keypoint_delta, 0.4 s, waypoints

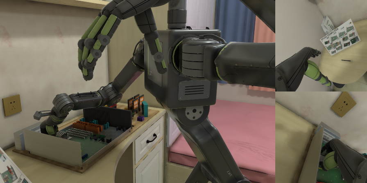R -387 472 954, -1 100 -1, -79 0 62, 17, tips 15 24 124, 15 69 125, 6 43 73, -10 41 64, -22 39 58. L -18 57 372, -1 100 2, 97 0 24, 96, tips 15 12 123, 21 -106 124, 4 -106 125, -13 -107 122, -28 -104 102. Base. Camera 531, 0 25 97, 100 1 0

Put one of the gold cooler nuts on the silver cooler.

R514500505509501505493501496t500500500i500500500m500501502r500499502l500500502 L500500500500500499500500499 B500500500
